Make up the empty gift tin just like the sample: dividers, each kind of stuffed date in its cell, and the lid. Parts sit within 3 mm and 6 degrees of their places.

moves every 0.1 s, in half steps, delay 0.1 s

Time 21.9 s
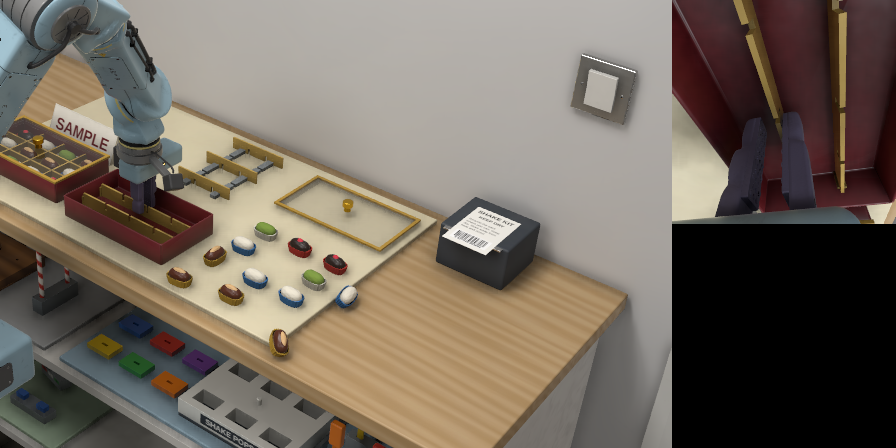C532 R440730623500600501443501418014e421621565

R515438516
R536440540
R559458566
R572484581
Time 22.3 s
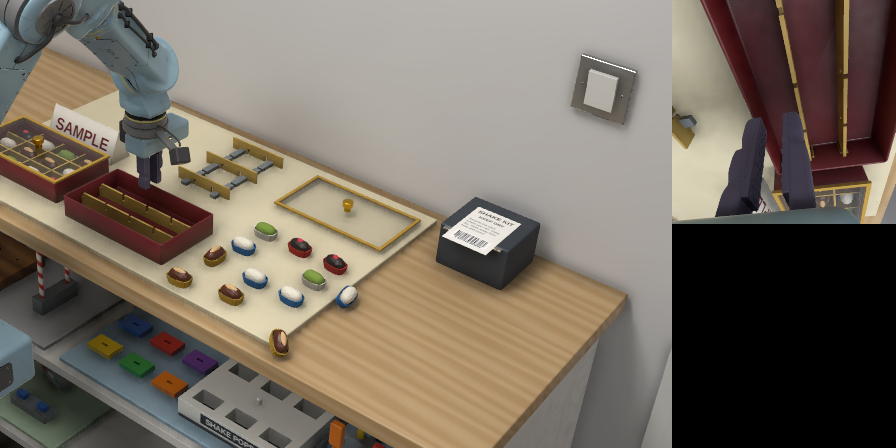C532 R444718627500600502443501418014e419619564

R573504584e570554554
R564514575e561554552
R544524550e543544541
R524528529e525530526
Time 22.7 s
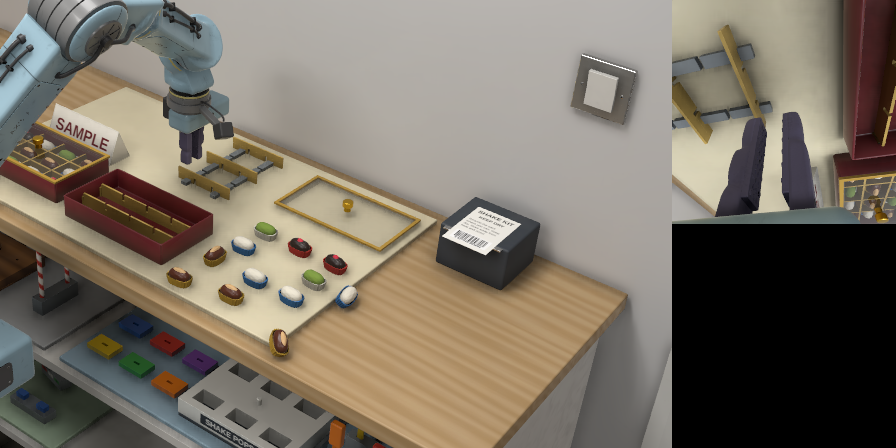C532 R458717644500600501443501418014e432629575

R508518511
R503506504
hold
hold
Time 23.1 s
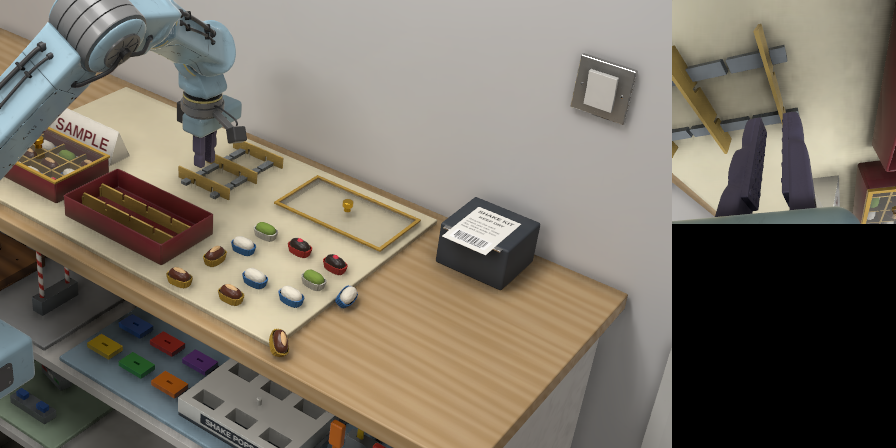C532 R461721648500600501443501418014e435633578

R502518501
R504534502
R503538504
R501530503
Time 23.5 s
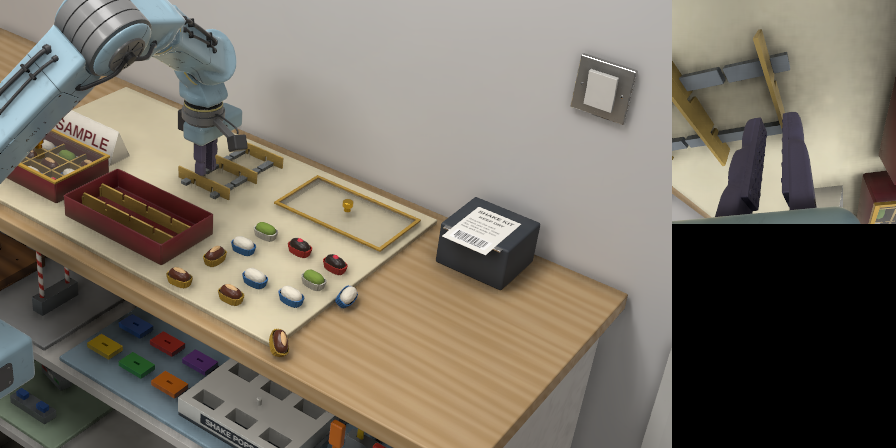C532 R462726648500600501443501418014e436635579

R501524503
R502518501
R502510501
R502506501
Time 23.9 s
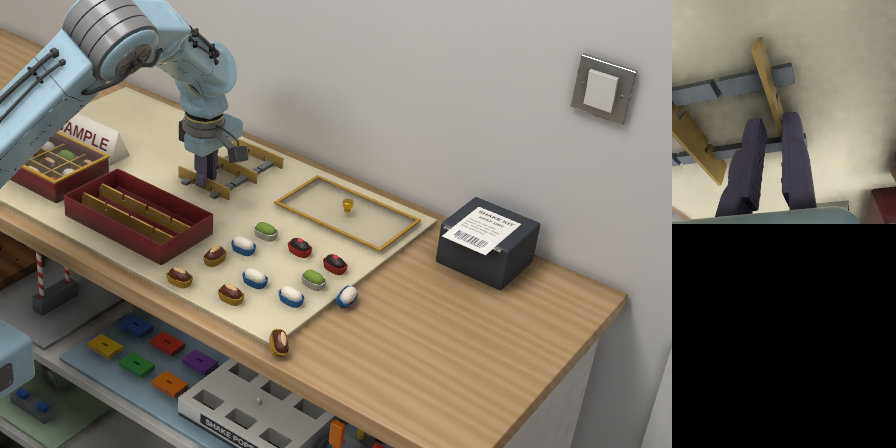C532 R462731648500600501443501418014e439638581

hold
hold
R500500500500502500486
hold
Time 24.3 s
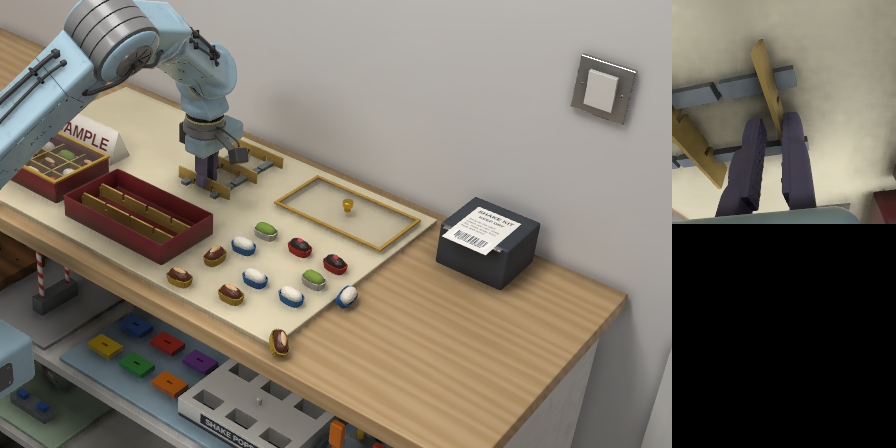C532 R462731649500600501443501418014e439638581

hold
hold
hold
hold
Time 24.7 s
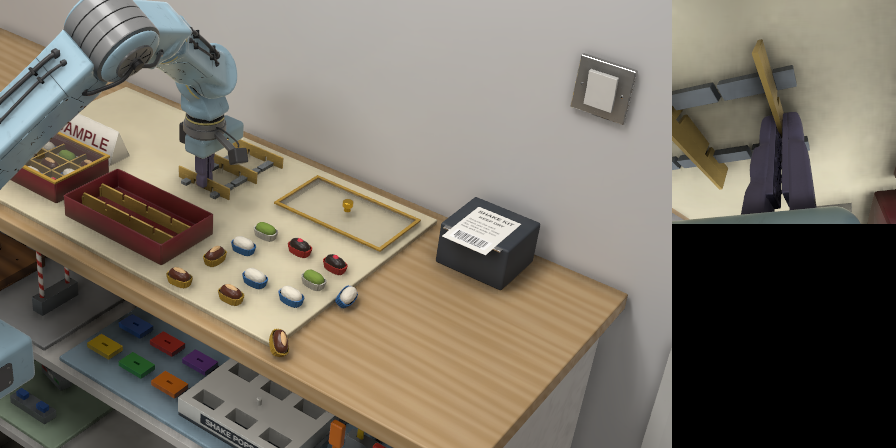C532 R462731649500600501443501418002e439638581

hold
hold
R498478499
R498454499498502499500
R493440497499522497500
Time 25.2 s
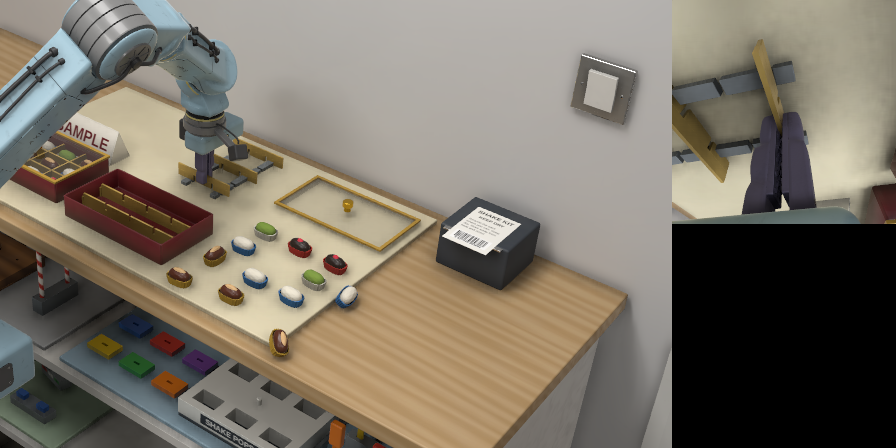C532 R462728648500600501442501418002e438637581

R485442490499546497500
R471452477496558498500
R458468468496564498500
R450486465496564498500e452462484
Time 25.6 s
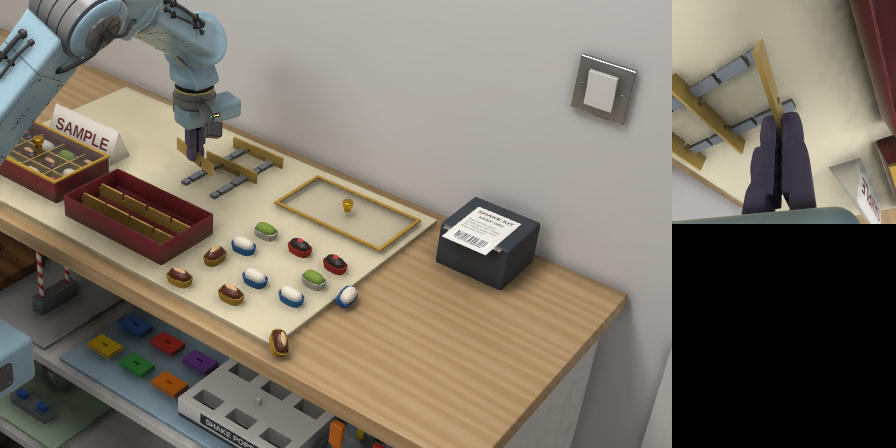C532 R457717645502600499418501442002e429629579

R446494460496566498500
R444500460496566500500
R443500461497564501500
R446500460497564501500
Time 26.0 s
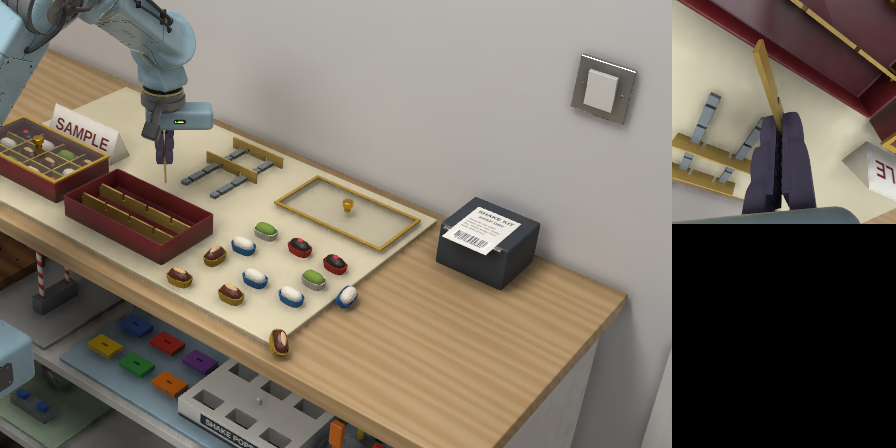C532 R444716635501600496400500495002e415619575

R444500460496564500500
R445502462495564502500
R447506463496562503500
R458516471497552501500
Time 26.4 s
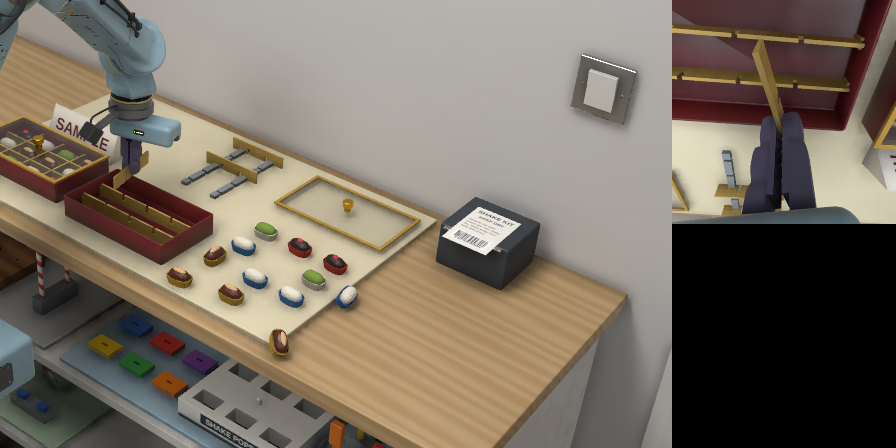C532 R434716627498600494407500537002e407615573

R476524482497538501500
R488516492499520502500
hold
R500500500
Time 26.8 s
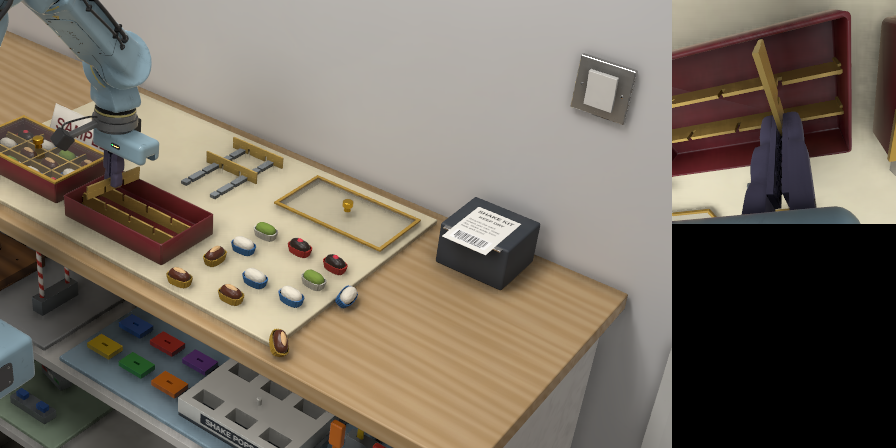C532 R429719624495600494418500558002e403613573

R500500500500500500500
R500502500
R500508500
R502514501
R503512504
